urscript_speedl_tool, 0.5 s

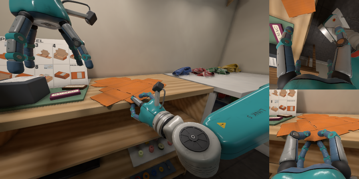R 11 157 308, -46 1 89, 64 70 32, 31, tips 0 -22 123, 22 0 123, 0 22 123, -22 0 123. L -174 13 213, 0 100 0, 100 0 -9, 126, tips 0 73 123, 73 0 123, 0 -73 123, -73 0 123. Base. Camera 160, 0 33 94, 100 0 0

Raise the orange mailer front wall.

speedl(in_tool([0.000, 0.000, 0.000, 0.00, 0.00, 0.00]), a=5) # right
rq_move(233) # right
set_thumb([0.000, 0.016, 0.000]) # right
set_index([-0.017, 0.000, 0.000]) # right
set_middle([0.000, -0.017, 0.000]) # right
set_ring([0.017, 0.000, 0.000]) # right
speedl(in_tool([0.000, 0.000, 0.000, 0.00, 0.00, 0.00]), a=5) # left
rq_move(0) # left
set_thumb([0.000, 0.000, 0.000]) # left
set_index([0.000, 0.000, 0.000]) # left
set_middle([0.000, 0.000, 0.000]) # left
set_ring([0.000, 0.000, 0.000]) # left
set_base([0.000, 0.000, 0.000])
